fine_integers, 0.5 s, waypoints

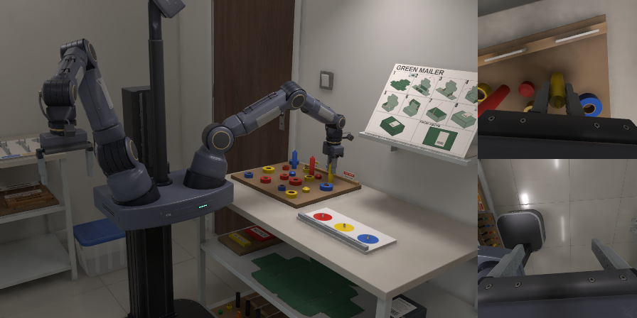R 281 -428 327, 0 0 -100, 0 -100 0, 110. L 132 769 79, 0 0 -100, 95 -31 0, 23. Base. Camera 1526 -768 754, -77 56 -30, 59 81 1
28146,-42802,32660,-31412,2,26,11000,13188,76885,7870,25458,18387,-19,2317,0,0,0

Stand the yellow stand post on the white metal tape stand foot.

28151,-42771,32674,-31403,2,15,11000,14312,75603,12438,25246,18666,-46,1709,5,1,-5
